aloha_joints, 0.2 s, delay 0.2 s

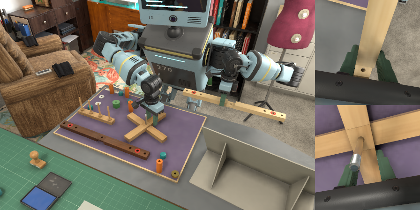R joints 141 3 -112 88 -67 70 98, 478 43 33, -1 1 -100, -34 -94 0, 33. L joints 132 81 -75 139 112 -106 -27, 314 330 134, 0 0 -100, -100 -1 0, 33. Torso joints 355. Base. Camera 1235 410 798, -71 -32 -62, -42 91 1
[2.307, 1.408, -1.303, 2.434, 1.958, -1.844, -0.478, 0.30, 2.465, 0.048, -1.959, 1.543, -1.172, 1.229, 1.702, 0.30, 0.355, 0.000, 0.000, 0.000]

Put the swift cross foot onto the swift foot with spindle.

[2.309, 1.406, -1.302, 2.434, 1.959, -1.847, -0.475, 0.22, 2.461, 0.045, -1.961, 1.536, -1.175, 1.229, 1.699, 0.00, 0.355, 0.000, 0.000, 0.000]
